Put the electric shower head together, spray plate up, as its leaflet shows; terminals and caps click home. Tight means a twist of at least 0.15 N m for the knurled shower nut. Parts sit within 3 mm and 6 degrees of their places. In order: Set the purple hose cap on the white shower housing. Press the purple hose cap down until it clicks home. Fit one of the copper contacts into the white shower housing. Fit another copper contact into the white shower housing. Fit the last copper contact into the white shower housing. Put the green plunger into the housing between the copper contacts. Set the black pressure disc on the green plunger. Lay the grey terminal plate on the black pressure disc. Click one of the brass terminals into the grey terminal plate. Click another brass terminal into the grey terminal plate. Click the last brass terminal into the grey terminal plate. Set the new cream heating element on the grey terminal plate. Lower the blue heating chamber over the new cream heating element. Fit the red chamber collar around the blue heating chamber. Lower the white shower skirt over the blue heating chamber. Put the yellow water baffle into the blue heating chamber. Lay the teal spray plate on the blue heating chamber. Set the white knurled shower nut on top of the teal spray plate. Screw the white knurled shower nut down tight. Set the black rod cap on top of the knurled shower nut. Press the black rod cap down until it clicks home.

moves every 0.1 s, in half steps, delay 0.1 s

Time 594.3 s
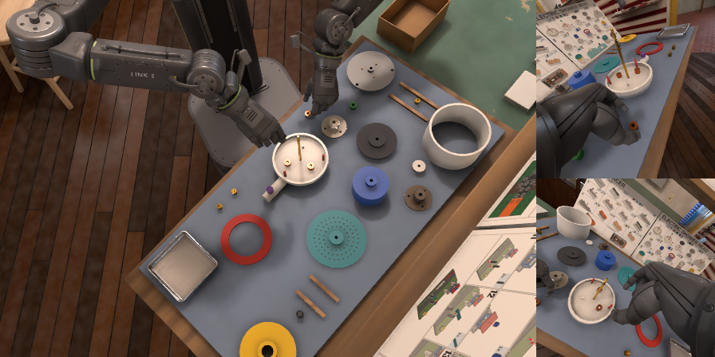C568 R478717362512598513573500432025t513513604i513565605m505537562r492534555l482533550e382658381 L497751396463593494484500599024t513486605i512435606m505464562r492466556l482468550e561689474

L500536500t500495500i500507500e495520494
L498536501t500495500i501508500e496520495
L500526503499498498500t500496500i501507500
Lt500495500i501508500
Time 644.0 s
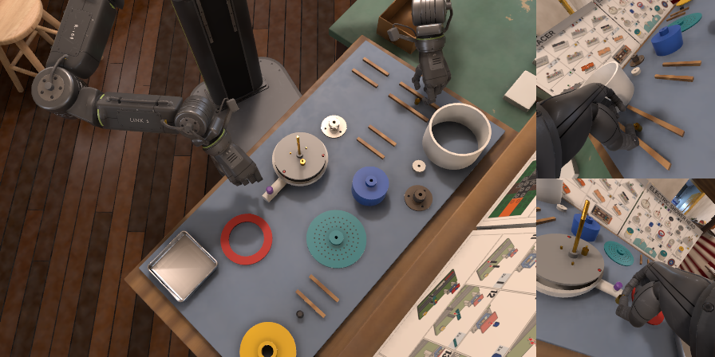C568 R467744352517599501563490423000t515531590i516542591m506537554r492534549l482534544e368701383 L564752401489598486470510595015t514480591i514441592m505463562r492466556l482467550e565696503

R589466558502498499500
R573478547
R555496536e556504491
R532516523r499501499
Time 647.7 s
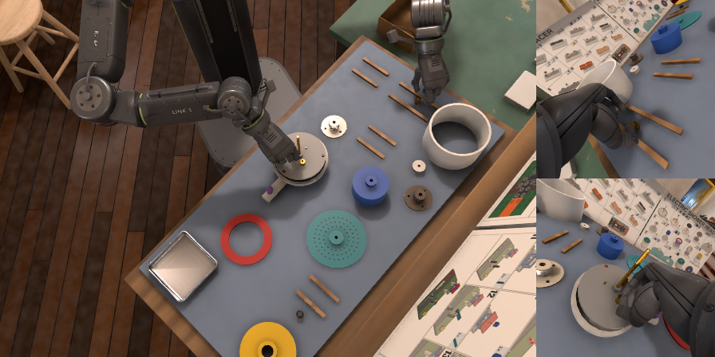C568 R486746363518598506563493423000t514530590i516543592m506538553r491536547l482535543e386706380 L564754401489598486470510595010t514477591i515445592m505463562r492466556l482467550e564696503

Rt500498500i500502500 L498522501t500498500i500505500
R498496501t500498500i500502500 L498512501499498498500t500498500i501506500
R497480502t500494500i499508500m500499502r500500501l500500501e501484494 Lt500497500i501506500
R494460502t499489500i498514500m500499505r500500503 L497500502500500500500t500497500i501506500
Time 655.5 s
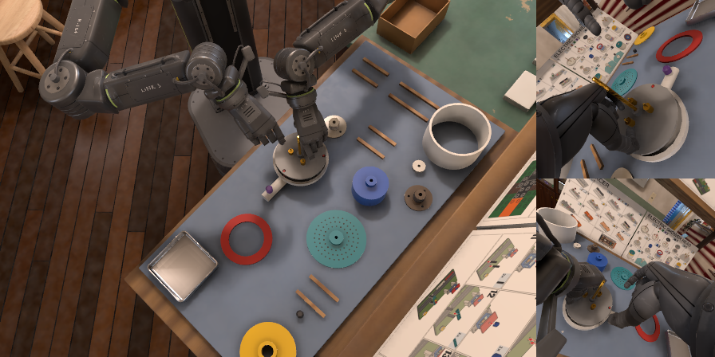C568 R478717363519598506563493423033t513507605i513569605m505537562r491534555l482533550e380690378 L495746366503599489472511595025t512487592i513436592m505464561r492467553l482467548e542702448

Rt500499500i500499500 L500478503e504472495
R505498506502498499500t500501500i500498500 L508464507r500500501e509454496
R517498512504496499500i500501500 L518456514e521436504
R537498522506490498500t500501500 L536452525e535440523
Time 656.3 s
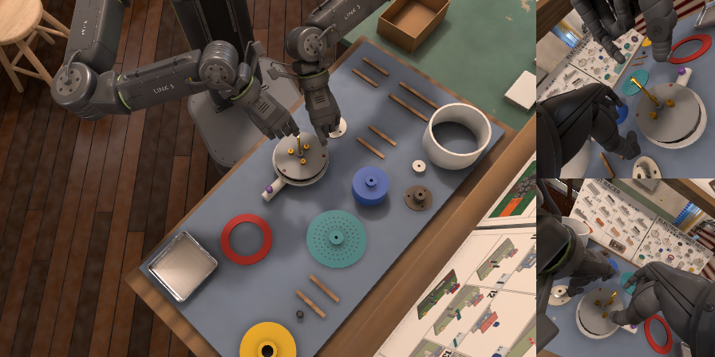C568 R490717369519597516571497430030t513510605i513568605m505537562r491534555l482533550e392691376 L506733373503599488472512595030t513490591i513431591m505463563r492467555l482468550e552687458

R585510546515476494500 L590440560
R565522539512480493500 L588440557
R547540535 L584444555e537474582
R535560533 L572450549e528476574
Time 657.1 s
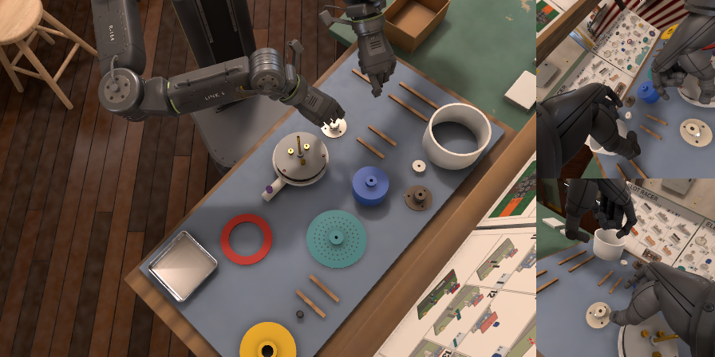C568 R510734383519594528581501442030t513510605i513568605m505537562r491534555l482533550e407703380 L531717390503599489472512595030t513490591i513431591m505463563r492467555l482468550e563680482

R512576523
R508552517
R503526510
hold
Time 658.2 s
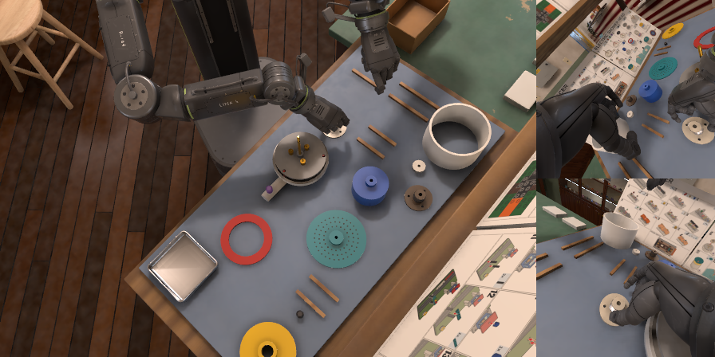C568 R512748387520594528581500442030t513510605i513568605m505537562r491534555l482533550e409709382 L531716390503599489472511595030t513490591i513431591m505463563r492467555l482468550e563680482

L496498501
hold
hold
R498512501t500501500i500498500
R500526500t500505500i500495500
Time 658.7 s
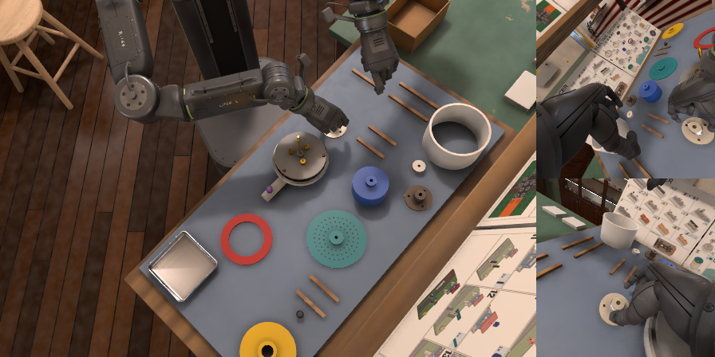C568 R512748387520594528581500442030t513510605i513568605m505537562r491534555l482533550e408709382 L531716390503599489472511595030t513490591i513431591m505463563r492467555l482468550e563680482

R498534501
R497534500t500504500i500495500
R497522500t500504500i500494500
R498512501499498498500t500504500i500494500
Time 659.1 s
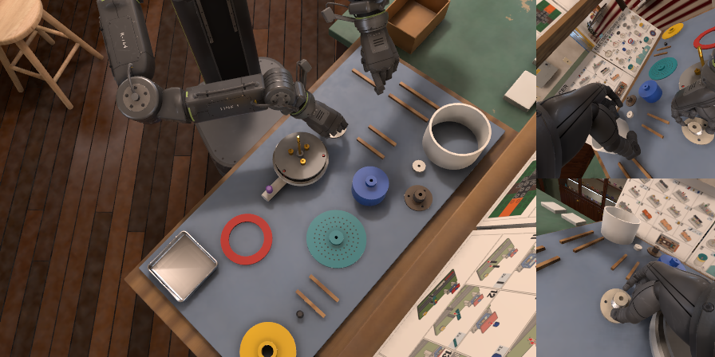C568 R512754387519594528581500442022t513515605i513562606m505537562r491534555l482533550e408711383 L531716390503599489472511595030t513490591i513431591m505463563r492467555l482468550e563680482

R498502501t500504500i500494500
R498500501500500500500t500505500i500494500
Rt499505500i500494500
Rt500505500i501494500
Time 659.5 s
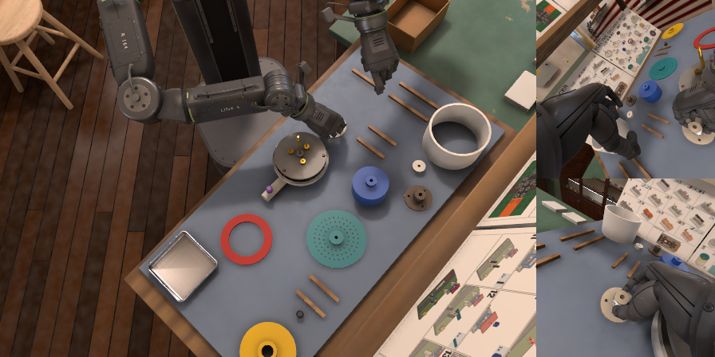C568 R512755387520594528582500442013t513520605i513555606m505537562r491534555l482533550e408712383 L531716390503599489472511595030t513490591i513431591m505463563r492467555l482468550e563680482

Rt500502499i500497499
Rt501507498i501493497m500500499
Rt501511497i502489496m500500497r500500498l500500498
R497494502t501513496i502488496
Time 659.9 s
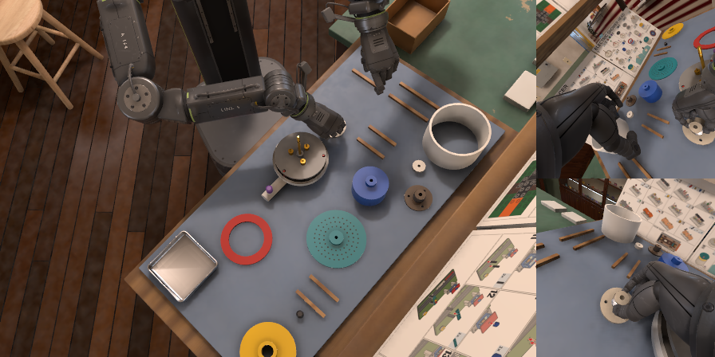C568 R512755387519594528582500442011t513521604i513553605m506537562r491534555l482533550e409712383 L531716390503599489472511595030t513490591i513431591m505463563r492467555l482468550e563680482

R496478501t501513497m500500497r500500498l501500498
R494456499t501512497m500500497r500500498l501501498
R490424490r500500498
R483398480m500500497r500500498l500500498e487444480
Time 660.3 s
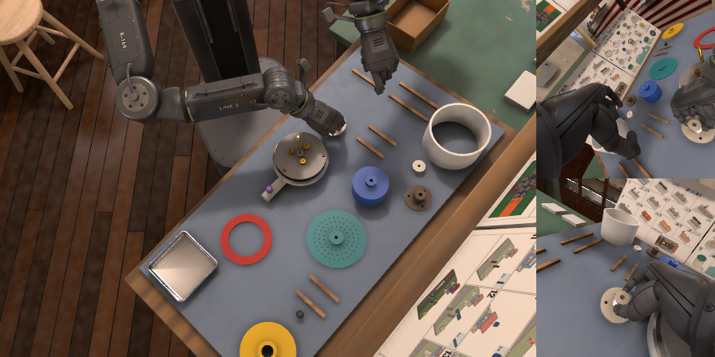C568 R512750386520594528582500442010t512522604i513553605m506537558r492534552l483533547e408711382 L531716390503599489472511595030t513490591i513431591m505463563r492467555l482468550e563680482

R477376472e483432478
R474370469t502512497m500500498r500500498l500500498e484428479
R472374469m500500498r500500498
R472388469
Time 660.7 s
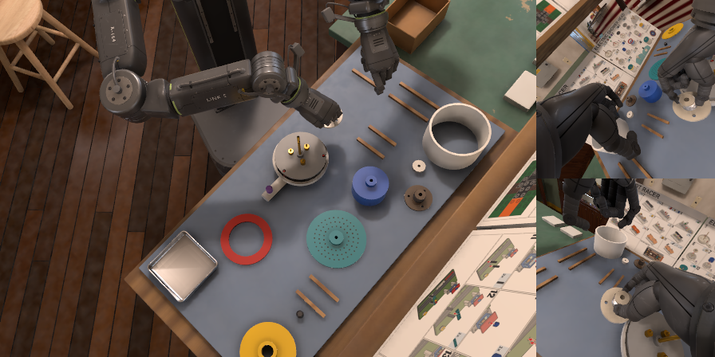C568 R508727381520594528581500442010t512522604i513553605m506537555r492534549l482533545e405698378 L531716390503599489472511595030t513490591i513431591m505463563r492467555l482468550e563680482

R471416472500504500500m500501498r500501498l500501499
R472444473500510500500
R466466471500522500500
R459478466500534500500
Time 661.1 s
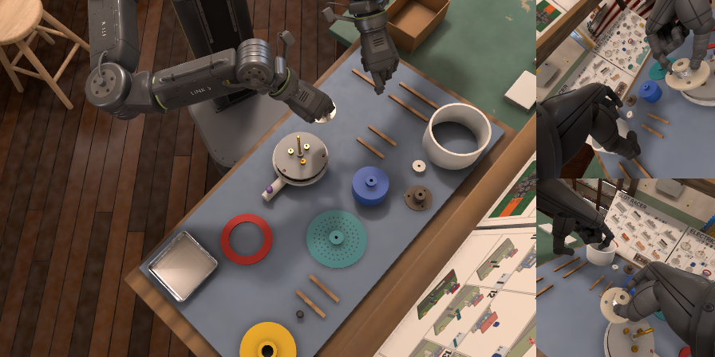C568 R504716376521594527579500439010t512522604i513553605m506538553r492535548l482534544e402693377 L531716390503599489472511595030t513490591i513431591m505463563r492467555l482468550e563680482

R451488459500542500500
R447494457500546500500e462492499
R447500457500546500500e462484499
R453504461500542500500e464476499
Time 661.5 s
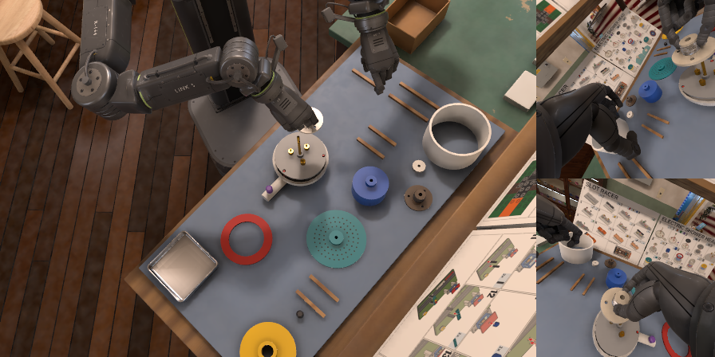C568 R495714367528594521559500419010t512522604i513553605m506538553r492535548l482534543e394690376 L531716390503599489472512595030t513490591i513431591m505463563r492467555l482468550e563680482

R465510474500530500500e477482500
R478518484e486498501
R488516494e493502500
hold
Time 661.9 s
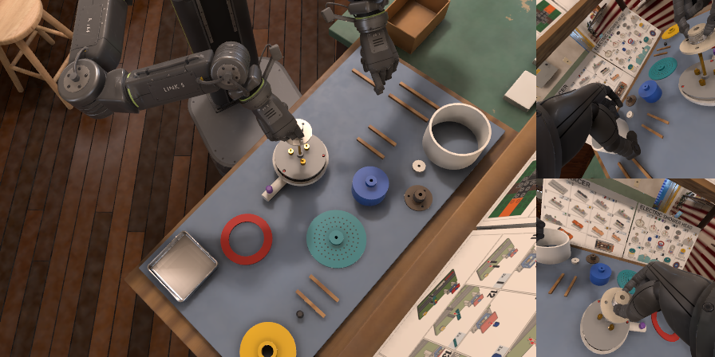C568 R491717363530594517548500412010t512522604i513553605m506538553r492535548l482534543e391688376 L531716390503599489472511595030t513490591i513431591m505463563r492467555l482468550e563680482

hold
R500498503t503512497r500501499l500501499
hold
hold
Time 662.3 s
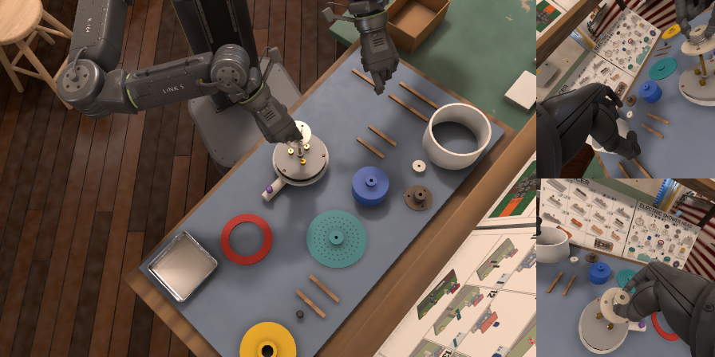C568 R491717363530594517548500412011t513522604i513553605m506538553r492536547l482535543e390688376 L531716390503599489472511595030t513490591i513431591m505463563r492467555l482468550e563680482

hold
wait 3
R501500502500512500500
R503504500499520498500e512492499
R502508499497520500500
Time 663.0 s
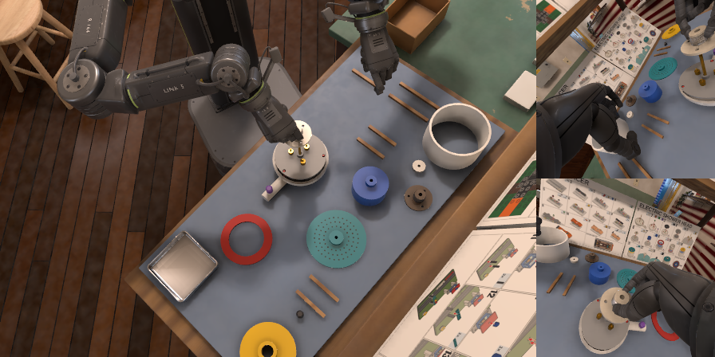C568 R491717363531594516545501411011t514522604i513553605m506538553r492536547l482535543e392688376 L531716390503599489472511595030t513490591i513431591m505463563r492467555l482468550e563680482

R500512500498514501500e504488499
R498522501e507498500
R498534501500502500500e503508500
R498556501e501526502
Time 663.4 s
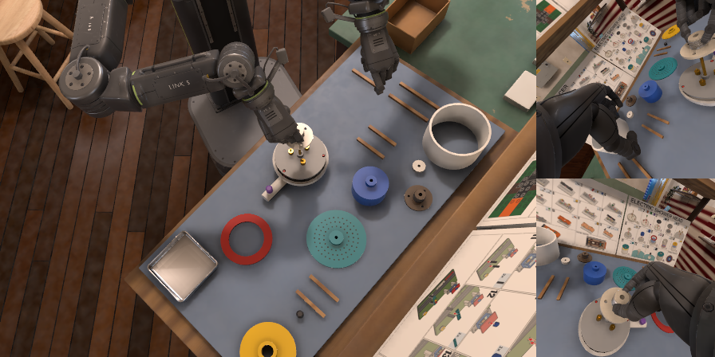C568 R491719363531594513538500407011t514522604i513553605m506538553r492536547l482535543e392686376 L531716390503599489472512595030t513490591i513431591m505463563r492467555l482468550e563680482

R498570501e500534503
R497576502
R497566502
R497550502
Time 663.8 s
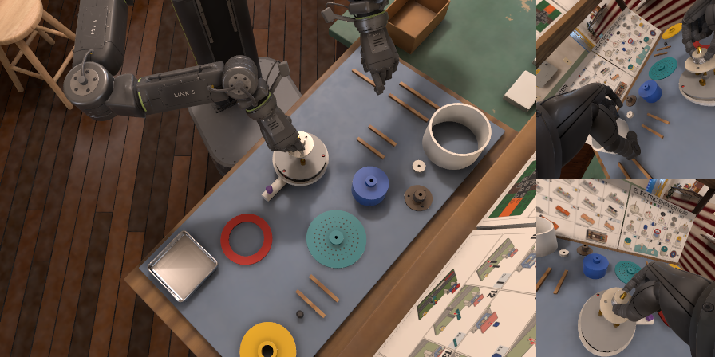C568 R491730363532594513538500407011t514522604i513553605m506538553r492536547l482535543e392691377 L531716390503599489472511595030t513490591i513431591m505463563r492467555l482468550e563680482

R498534501
R498522501
R498518501
hold
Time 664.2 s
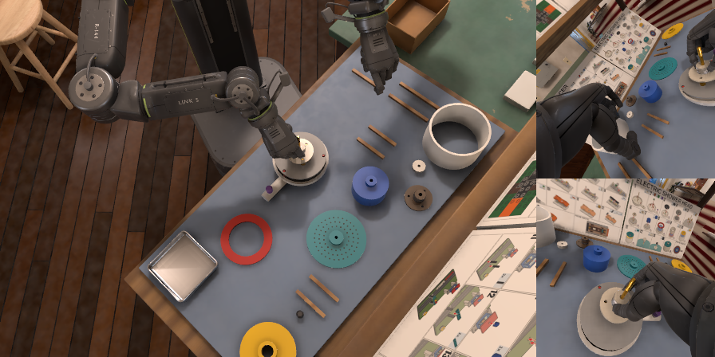C568 R491738363532594513538500407011t514522604i513553605m506538553r492536547l482535543e392696377 L531716390503599489472511595030t513490591i513431591m505463563r492467555l482468550e563680482

hold
hold
Rt500512497
Lt501501503i499498504
Lt503507510i499491511
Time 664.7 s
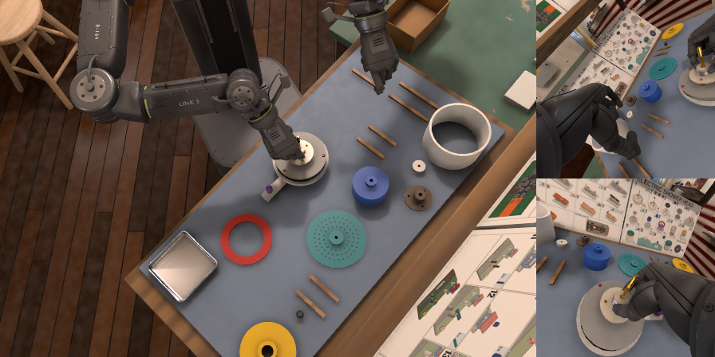C568 R491739362532594513538500407010t514522604i513553605m506538553r492536547l482535543e392696377 L531716390503599489472511595030t513490591i513431591m505463563r492467555l482468550e563680482

Lt500513512i499485512
Lt498517508i501487507
Lt499513503i501491501
Li501496500
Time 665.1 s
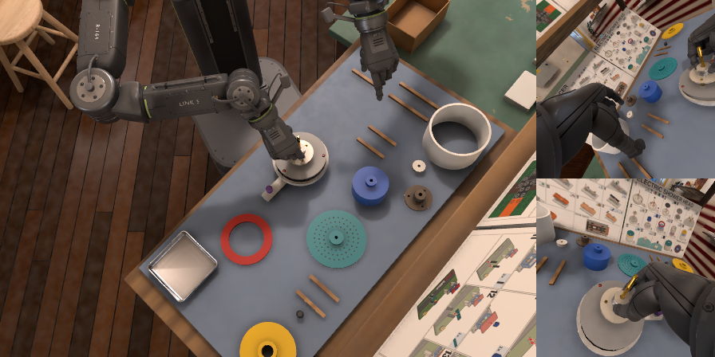C568 R491739362532594513538500407010t513522604i513553605m506538553r492536547l482535543e392696377 L531716390503599489472511595051t513503603i512415604m505463563r492467555l482468550e563680482

Lt500503500
hold
Rt501510498i501490498 Lt500495501i500505501
Rt500504499i500496499 L497504490t500488501i500512501
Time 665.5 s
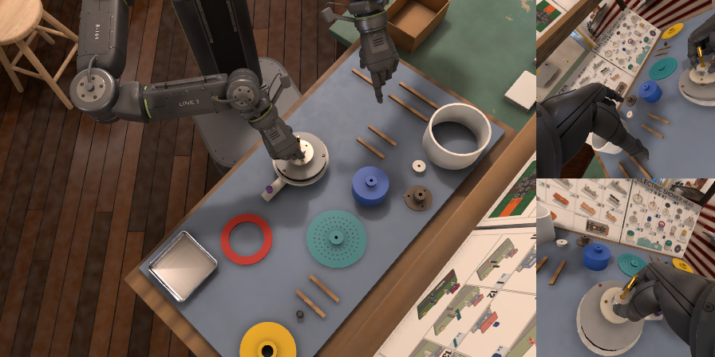C568 R491739362532594513538500407011t513522604i513553605m506538553r492536547l482535543e392696377 L531716390503599489472511595059t513510603i513413604m505463563r492467555l482468550e563680482

Rt500499500i500500499 L498512474501500504500t500487501i500516501
Rt500499500i500501500 L499528448502500509500t500490500i500514501
Rt500498500i500502500 L499540426502500513500t500492499i500506500
R498500501t500498500i500502500 L499550406502500516500t500499500i500503500l501500500
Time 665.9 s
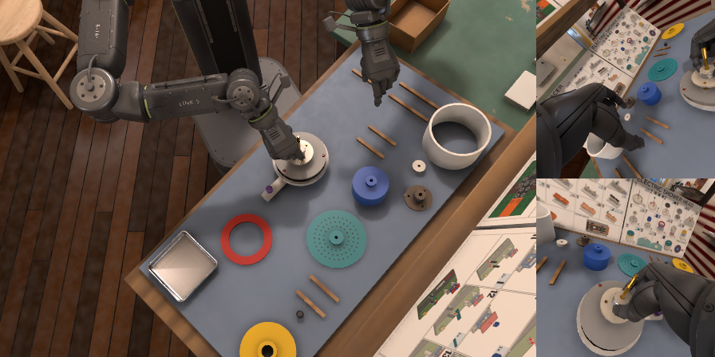C568 R491739363532594513538500407013t513520604i513555605m506538553r492536547l482535543e392696377 L531719384500599490472510595037t513496605i513429606m505463563r492467555l482468550e562681479

Rt500496500i500505500m500500501 L498554394502500519500t500495500i500507500m500500498r500499499l501500499
R498486501t500492500i500510500m500499504r500498502l500499501 L498556388500500520500t500497500i500501500m501500500r500499500l501500500
R497470500t500494500m500498506r500498505l501498504 L497558387501500522500e445530411
R488454487m500499506r500499504l500499503 L496558392500500520500t500498500m500500501l500500501
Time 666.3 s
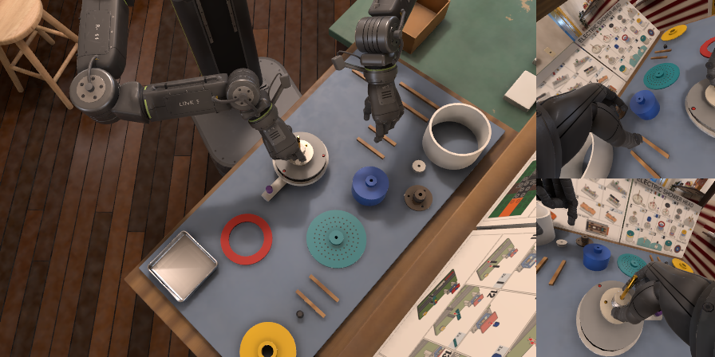C568 R491738362532594513538500407022t513515604i513562605m506537555r492535548l482535543e392696377 L531729365488599492471504596031t513491605i513433605m505463562r492466555l482467549e557686465

R478446471i500502500m500500505l500499505 L498552398500500517500
R464440449r500500502l500499503 L497544417500498513500
R455436431m499500502l501499503e467462500 L499532438498498511500
R448434421r500500502e466460501 L499520466
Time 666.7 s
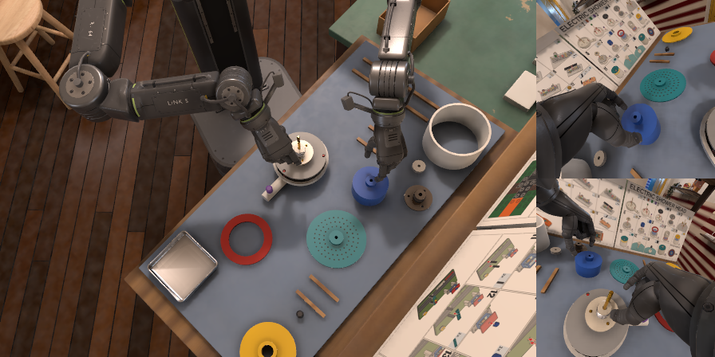C568 R488729356532594513538500407026t513512604i513566605m506536561r492534552l482533548e389692377 L531738349478597493471500596030t513490605i513431605m505463563r492466555l482467550e546691450

R449434423m500500501r500500502 L499506486
R459444436l500500501
R468458451r500500502
R481476472
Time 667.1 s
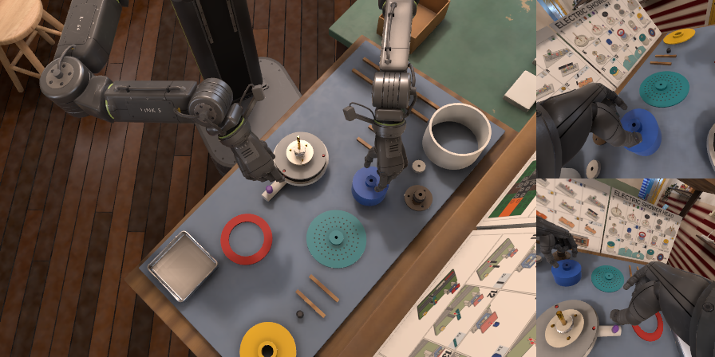C568 R480719343532594513538500408026t513512604i513566605m505536562r492534554l482533550e383686377 L531740345476597492471500596030t513490605i513431605m505463563r492466555l482467550e542693446

R490488487 L500500503
hold
hold
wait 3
L501498504
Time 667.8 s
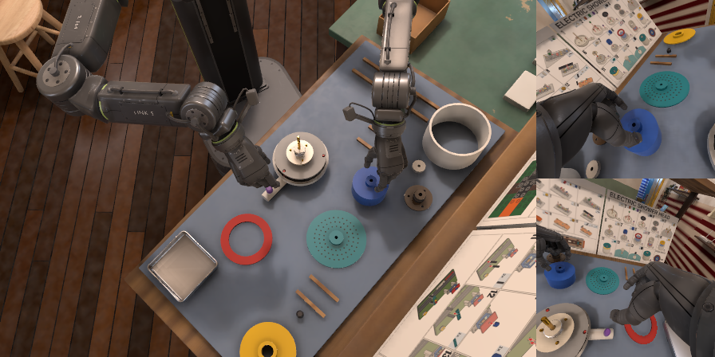C568 R478717340532594513538500407026t513512604i513566605m505536562r492534556l482533550e382685377 L531740345476597492471500596030t513490605i513431605m505463563r492466555l482467550e542693446

hold
hold
hold
L500510503t500499500i500502500
L500524503501500502500t500495500i500505500
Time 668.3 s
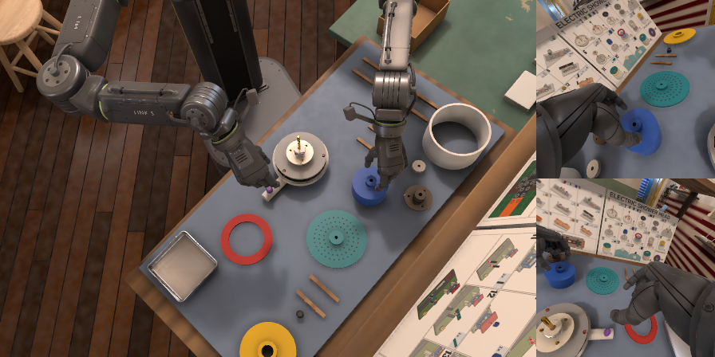C568 R478717340532594513538500407026t513512604i513566605m505536562r492534556l482533550e382685377 L531740345476597492471500596030t513490605i513431605m505463563r492466555l482467550e542694447

L500534503
L500534503t500496500i500505500
L498522504t500496500i500505500
Lt500496500i500505500
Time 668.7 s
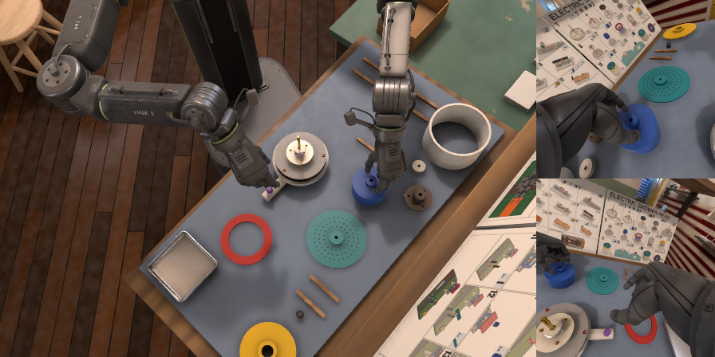C568 R478717340532594513538500407026t513512604i513566605m505536562r492534556l482533550e382685377 L531745345475597493471499596023t513485605i513437605m505463563r492466555l482467550e541696446

Lt500496500i500505500
L500498503t500495500i500505500
Lt500495500i500505500
Lt500495500i500505500
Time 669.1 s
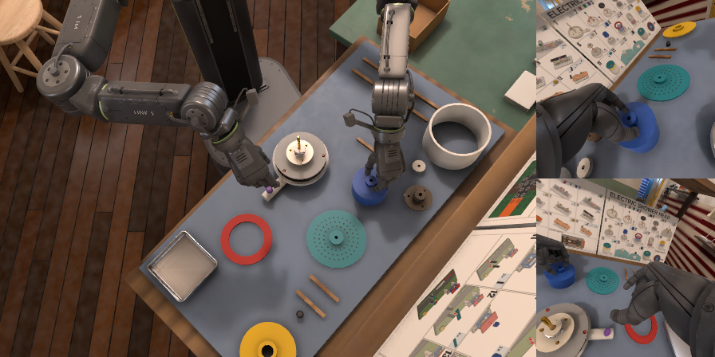C568 R478717340532594513538500407026t513512604i513566605m505536562r492534556l482533550e382685377 L531746345475597493471500596013t513479605i513443606m505463563r492466555l482467550e541697446

Lt500495500i500506500
Lt500498499i500503499
Lt500493498i501507498m500500499r500500499l500500499
L498496504t501488496i502511496m500500497r500500497l500500498
L498480504t501487496i502511496l501500498
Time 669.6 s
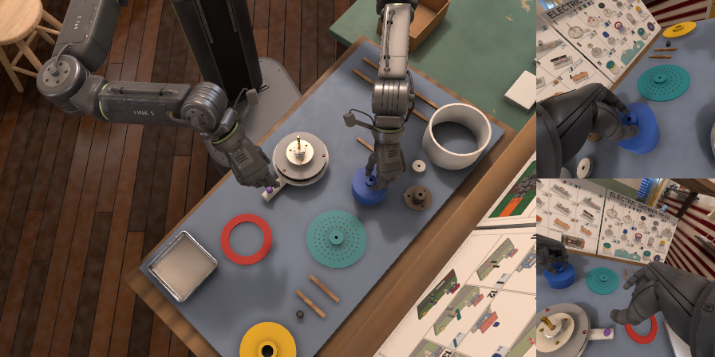C568 R478717340532594513538500407026t513512604i513566605m505536562r492534556l482533550e382685377 L531746345475597493471500596011t513478605i513446605m505463562r492466555l482467550e541697446

L493460508i502512496m500500497l501499498
L479440518500502500500m500500497r500500498l501499498
L463426531500506500500r500500498l500500498e523462518
L447412543500508500500t501488497m500500497r500500498l500500498e527452520
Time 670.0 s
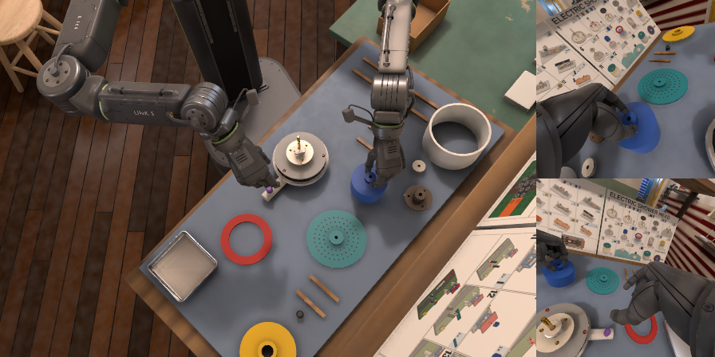C568 R478717340532594513538500407026t513512604i513566605m505536562r492534556l482533550e382685377 L530741346475597493471500596009t513476604i514446605m505463558r492466552l483467547e543694447

L436404551500510500500
L428398554500510500500m500500498r500500498l500500498
L427396555501510502500m500500498r500500498
L427396555501510502500
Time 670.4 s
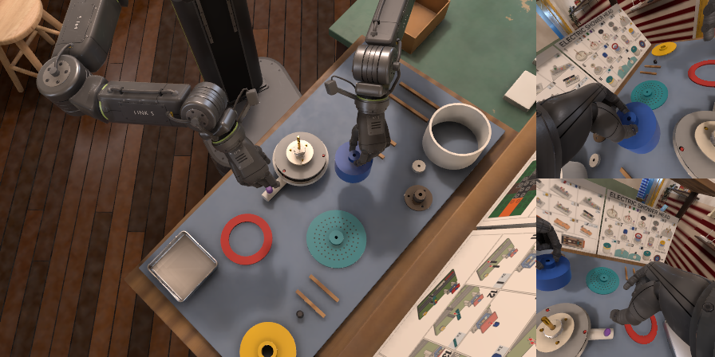C568 R478717340532594513538500407026t513512604i513566605m505536562r492534556l482533550e382685377 L518723355475597494476500597009t513477604i514446605m505463555r492466550l482467545e549684453

L427400555501510502500
L425414547500510500500m500499498r500499499l500499499
L425436537500508500500
L427470520e481474482
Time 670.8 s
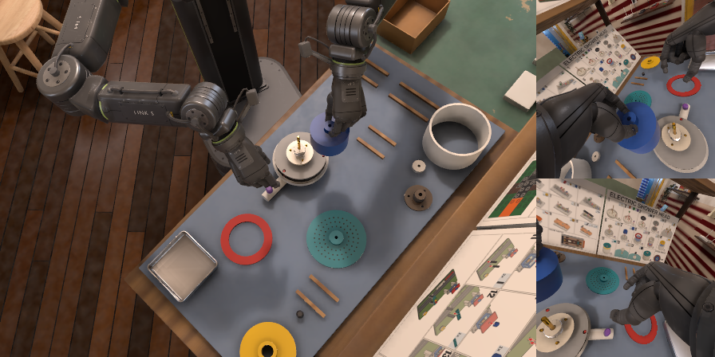C568 R478717340532594513538500407026t513512604i513566605m505536562r492534556l482533550e382685377 L505707363475597495482500598010t513477604i514446605m505462553r492465548l482466544e549677453

L432500506501504502500e476488475
L444538499i501512497r500499499l500499499e479510476
L459564499
L476570501
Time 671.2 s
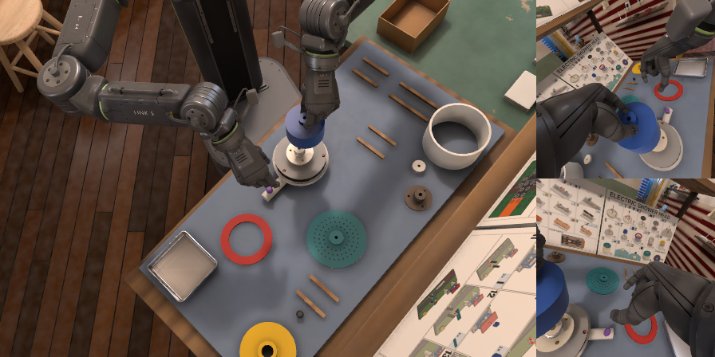C568 R478717340532594513538500407026t513512604i513566605m505536562r492534556l482533550e382685377 L494709364475597496484500599010t513476604i514446605m505462552r492465547l482465543e546677450

L490558503500500500500
L497536502
hold
hold
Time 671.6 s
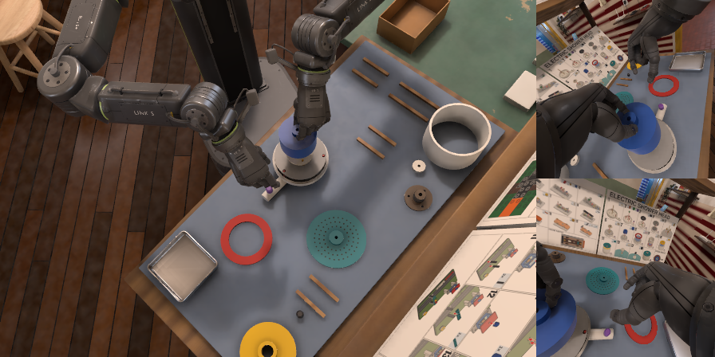C568 R478717340532594513538500407026t513512604i513566605m505536562r492534556l482533550e382685377 L492718363474597496484500599010t513476604i513446606m505462552r492464547l482465542e546682449

hold
R500498503
hold
L500504503497500500500
L500512503496500498500
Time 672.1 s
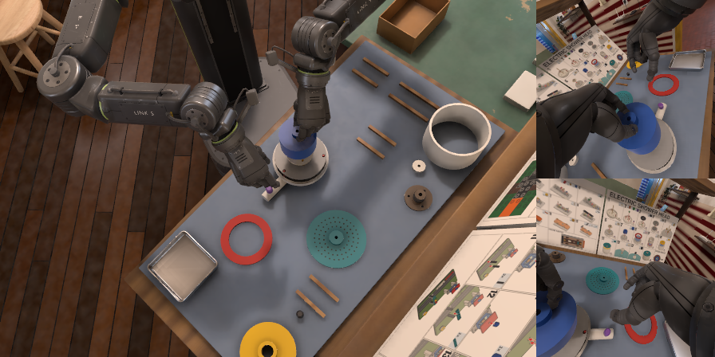C568 R478717340532594513538500407026t513512604i513566605m505536562r492534556l482533550e382685377 L492719363474597496484500599010t513476604i513446606m505462552r492464547l482465542e546682449

L501520504
L502526503
L502540503
L501552502
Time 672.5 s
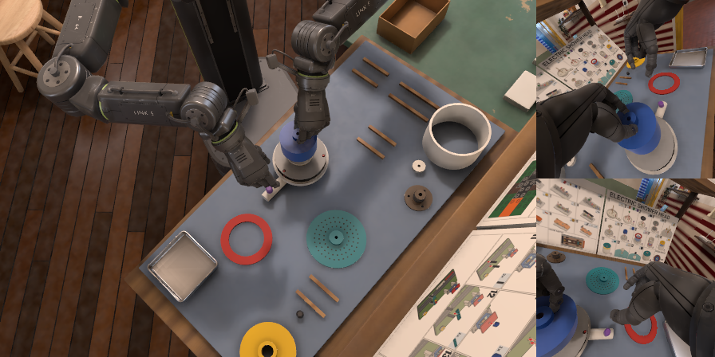C568 R478717340532594513538500407026t513512604i513566605m505536562r492534556l482533550e382685377 L492723363475597495484501599010t513476604i513446606m505462552r492464547l482465542e546684449

L500554503
L500546503
L500534503
L500522503
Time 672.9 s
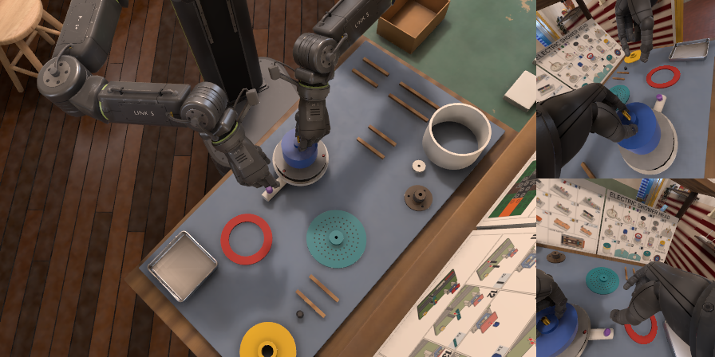C568 R478717340532594513538500407026t513512604i513566605m505536562r492534556l482533550e382685377 L492732363475597495484501599010t513476604i513446606m505462552r492464547l482465542e546689450

L500512503
hold
hold
hold
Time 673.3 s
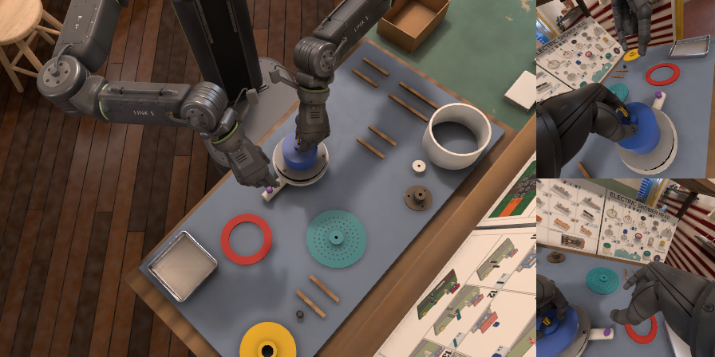C568 R478717340532594513538500407026t513512604i513566605m505536562r492534556l482533550e382685377 L492734363475597495484501599010t513476604i513446606m505462552r492464547l482465542e546690450

hold
Rt500498501i500504501
Rt500491501i500511501
Rt500483500i500518499
Rt500481499i500518498
Rt500486498 Lt502489497i501513496
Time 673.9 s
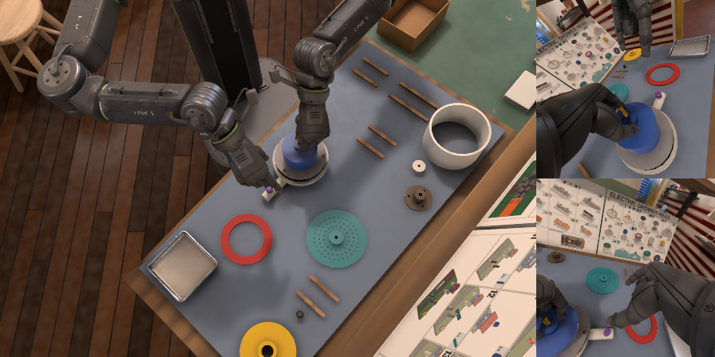C568 R478717340532594513538500407046t513500605i512581606m505536562r492534556l482533550e382685377 L492734363475597495484501599010t513476604i513446606m505462552r492464547l482465542e546690450

hold
hold
hold
R492510499497500502500t500503501i500493502 Lt500491498i501509497
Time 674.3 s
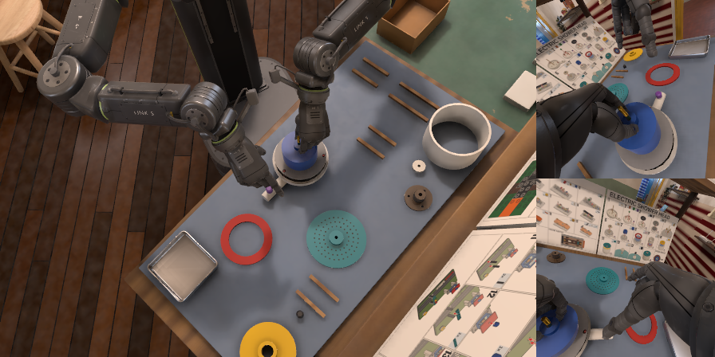C568 R478717340532594513538500407060t513490603i512589604m505536562r492534556l482533550e382685377 L492734363475597495484501599010t514477604i513446605m505462552r492464547l482465542e546690450

R484526495495500506500t500508501i500488495 L500498503500498500500t500497499i501503499
R469548488491500512500t500510497i500485490 Lt500501500i500499500
R457566483488498514500t500512491i501489486 L500498503500500500500t500501500i500499500
R447582480486498518500t500511487i501492491e478522507 Lt500502500i500498500
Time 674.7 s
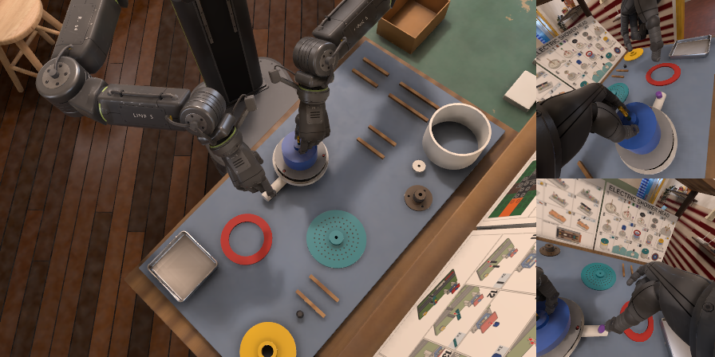C568 R474722338528596510538498408042t513500603i513572597m505536562r492534556l482533550e381686377 L492734363475597494483501599012t514478604i513445605m505462552r492464547l482465542e546690450

R442592476484498519500t500510489i500497496e476522508 L500498503t500502500i500498500
R439598476483498520500t499501499 L500488503t500505500i500494500m500500502r500501501l500500501
R438598474481500522500t500503499i500495499m500500499r500500499l500500499 L501474502t499508500i500491500m500501505r500502503l501502502
R442592476483500520500t500503498i500498500m500501500r499500500l500501500 L510454500r500501505l500501503
